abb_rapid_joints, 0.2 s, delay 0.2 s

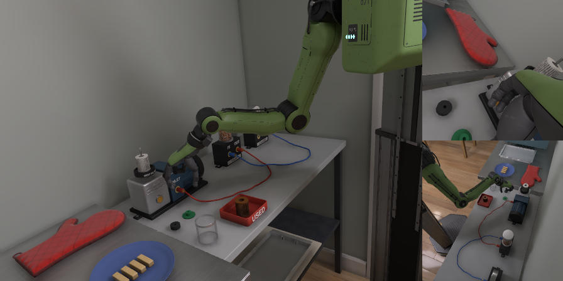R joints 11 14 94 -70 23, 545 -282 114, 0 -1 -100, 93 -37 1, 56, tips 15 11 124, 23 83 125, 6 82 125, -10 40 66. Torso joints 800. Base. Camera 696 637 560, -26 -91 -32, -94 31 -13
MoveAbsJ [10.7,14.3,93.9,-69.9,23.1], vmax, fine, tool0;
g_MoveTo 56.3;
Set_thumb [15.0,10.9,124.4];
Set_index [23.5,82.6,125.4];
Set_middle [5.9,81.8,124.8];
Set_ring [-10.0,40.5,65.9];
Set_torso [800.1];
Set_base [0.0,0.0,0.0];

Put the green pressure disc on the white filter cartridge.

MoveAbsJ [10.1,13.6,90.0,-65.6,22.4], vmax, fine, tool0;
g_MoveTo 56.7;
Set_thumb [14.9,10.3,124.3];
Set_index [23.8,83.0,125.4];
Set_ring [-10.0,40.5,66.0];
Set_base [-0.1,0.0,0.0];
